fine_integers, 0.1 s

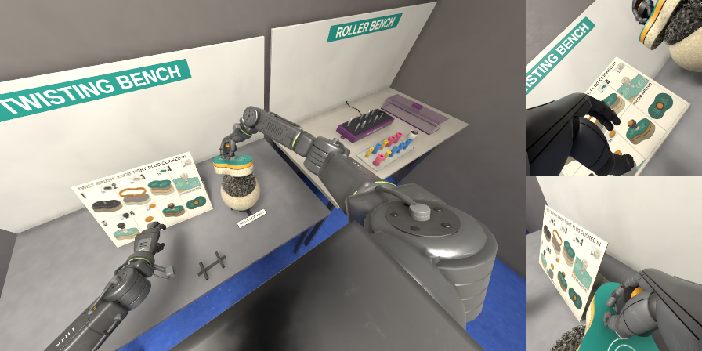R 615 -171 272, -38 48 -79, 91 35 -23, 7, tips 13 36 102, 18 55 103, 3 57 103, -11 59 100, -23 65 92. L 469 150 191, 43 -7 -90, -84 32 -43, 41, tips 12 -12 104, 20 -66 106, 5 -67 105, -8 -34 55, -18 -33 50. Base. Head -31 52. Camera 118 -39 789, 52 -32 -79, -52 -85 0
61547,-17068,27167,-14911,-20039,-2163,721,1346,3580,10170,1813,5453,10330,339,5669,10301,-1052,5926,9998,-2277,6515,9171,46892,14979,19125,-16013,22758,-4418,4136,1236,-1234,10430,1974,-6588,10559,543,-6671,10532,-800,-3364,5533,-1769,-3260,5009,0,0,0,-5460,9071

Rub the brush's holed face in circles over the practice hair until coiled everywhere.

61247,-19713,26530,-14761,-20143,-1958,10,1302,6139,8804,1798,5392,10325,395,4902,10153,-988,5597,9956,-2271,6501,9171,46932,14989,19105,-16011,22762,-4423,4154,1232,-1232,10426,1972,-6605,10560,491,-6685,10516,-802,-3368,5545,-1724,-3268,4947,-1,3,0,-5449,9070
